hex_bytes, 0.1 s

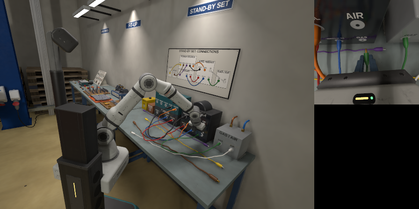R 350 524 957, 35 88 32, 68 0 -74, 15. Base. Camera 616, 2 31 95, 100 -7 0

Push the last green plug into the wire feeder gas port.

7FF7D58787EA80C826FEF800800800
